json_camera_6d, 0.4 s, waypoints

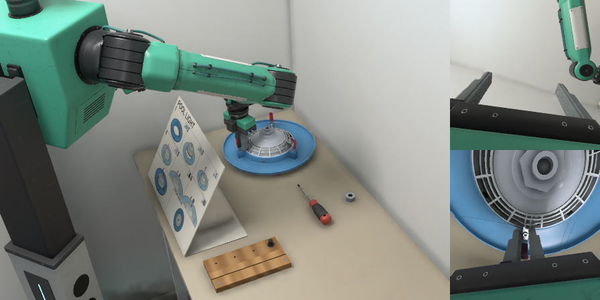R 58 -17 2011, 11 81 58, 64 38 -67, 13. L -213 -264 1788, 92 -38 -10, 37 75 55, 110. Base. Camera 1202, -10 -81 -58
{"right": {"position": [0.058, -0.017, 2.011], "rotation": [0.760, -0.444, 0.474, 0.640, 0.384, -0.666], "gripper": 0.013}, "left": {"position": [-0.213, -0.264, 1.788], "rotation": [0.133, 0.547, -0.826, 0.365, 0.748, 0.554], "gripper": 0.110}, "base": [0.000, 0.000, 0.000]}

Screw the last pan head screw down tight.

{"right": {"position": [0.058, -0.015, 2.013], "rotation": [0.679, -0.485, 0.552, 0.726, 0.329, -0.604], "gripper": 0.013}, "left": {"position": [-0.213, -0.264, 1.788], "rotation": [0.132, 0.547, -0.826, 0.364, 0.748, 0.554], "gripper": 0.110}, "base": [0.000, 0.000, 0.000]}
